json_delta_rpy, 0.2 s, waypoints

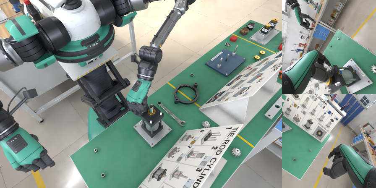R 417 -365 210, -2 0 -100, 100 8 -2, 21, tips 15 22 124, 15 72 125, 6 43 74, -10 40 67, -22 39 60. L 463 -24 153, 38 0 -93, 3 100 1, 5, tips 16 -34 124, 16 -62 125, 6 -45 63, -10 -42 56, -22 -42 51. Base. Camera 756 -223 733, -50 34 -80, 65 76 -8

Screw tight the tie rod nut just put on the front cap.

{"right": {"position": {"x": 0.3, "y": 0.1, "z": 0.0}, "rotation": {"roll": 0.0, "pitch": 0.1, "yaw": -0.1}, "thumb": {"thumb_x": 0.0, "thumb_y": -0.2, "thumb_z": 0.0}, "index": {"index_x": -0.4, "index_y": -0.1, "index_z": 0.2}, "middle": {"middle_x": -0.1, "middle_y": 0.8, "middle_z": 0.2}, "ring": {"ring_x": 0.0, "ring_y": 0.0, "ring_z": 0.1}, "little": {"little_x": 0.5, "little_y": -0.1, "little_z": -0.7}}, "left": {"position": {"x": -1.6, "y": -0.6, "z": -0.3}, "rotation": {"roll": 0.0, "pitch": 0.0, "yaw": 17.5}, "grip": 0.06, "thumb": {"thumb_x": 0.0, "thumb_y": 0.9, "thumb_z": 0.0}, "index": {"index_x": 0.0, "index_y": 0.7, "index_z": -0.2}, "middle": {"middle_x": 0.0, "middle_y": 0.0, "middle_z": -0.1}, "ring": {"ring_x": -0.1, "ring_y": 0.5, "ring_z": -0.1}, "little": {"little_x": 0.3, "little_y": 0.0, "little_z": -0.1}}, "base": {"forward": 0.0, "left": 0.1, "turn_left": 0.0}}
